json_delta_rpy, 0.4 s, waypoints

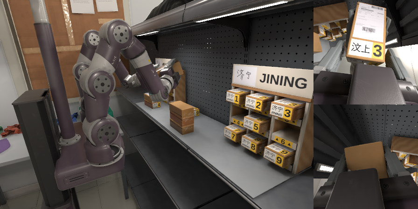R 471 -9 312, 73 60 33, 38 5 -93, 73. L 395 15 283, 55 -82 19, -38 -4 92, 91. Base. Camera 15 -787 423, 38 87 -31, 91 -42 -6

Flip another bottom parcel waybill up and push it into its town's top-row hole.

{"right": {"position": {"x": -0.3, "y": 0.3, "z": 0.1}, "rotation": {"roll": 0.1, "pitch": 0.1, "yaw": 0.0}, "grip": 0.74}, "left": {"position": {"x": 0.5, "y": 0.4, "z": 0.9}, "rotation": {"roll": 0.4, "pitch": -0.4, "yaw": 0.5}, "grip": 0.74}, "base": {"forward": -0.1, "left": -0.3, "turn_left": 0.0}}
